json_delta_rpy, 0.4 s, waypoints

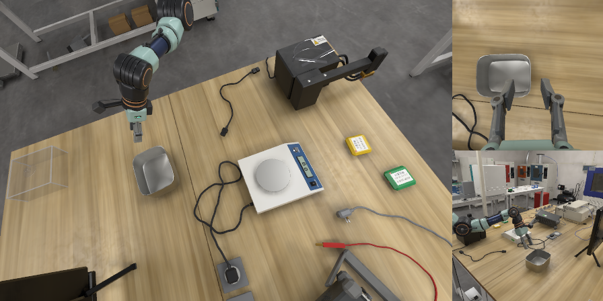R 518 -397 202, 10 -49 -87, -99 -13 -5, 44. Base. Camera 946 -134 766, -41 0 -91, 32 94 -14

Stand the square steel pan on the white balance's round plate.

{"arm": {"position": {"x": 0.2, "y": -7.5, "z": -101.0}, "rotation": {"roll": 0.0, "pitch": 0.0, "yaw": -0.5}}}
